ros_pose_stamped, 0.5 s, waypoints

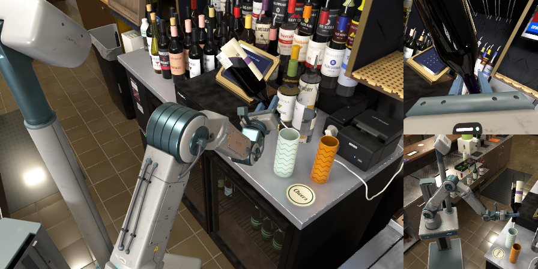R 324 650 265, 28 94 17, 81 -33 49, 33. Camera 294 -211 839, -18 75 -64, 98 19 -5
pose: {position: {x: 0.3241, y: 0.6504, z: 0.2655}, orientation: {x: -0.399, y: -0.504, z: -0.711, w: 0.286}}
gripper: {position: 0.0332}

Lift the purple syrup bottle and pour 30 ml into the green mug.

pose: {position: {x: 0.3236, y: 0.6498, z: 0.2691}, orientation: {x: -0.408, y: -0.495, z: -0.707, w: 0.296}}
gripper: {position: 0.0270}
